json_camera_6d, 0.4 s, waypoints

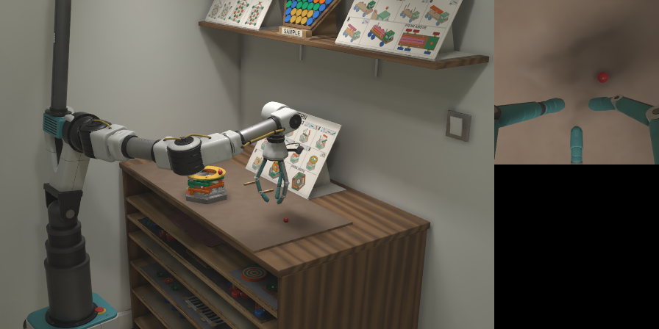R 92 115 2133, -1 95 32, -41 29 -87, 34, tips 0 -23 199, 20 12 200, -20 12 199. Base. Camera 863, 0 -95 -32
{"arm": {"position": [0.092, 0.115, 2.133], "rotation": [0.912, 0.137, -0.387, -0.410, 0.288, -0.865], "gripper": 0.034, "thumb": [0.000, -0.023, 0.199], "index": [0.020, 0.012, 0.200], "middle": [-0.020, 0.012, 0.199]}, "base": [0.000, 0.000, 0.000]}

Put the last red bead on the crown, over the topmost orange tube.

{"arm": {"position": [0.131, 0.164, 2.111], "rotation": [0.912, 0.127, -0.390, -0.411, 0.289, -0.865], "gripper": 0.033, "thumb": [0.000, -0.023, 0.199], "index": [0.020, 0.012, 0.199], "middle": [-0.020, 0.011, 0.200]}, "base": [0.000, 0.000, 0.000]}
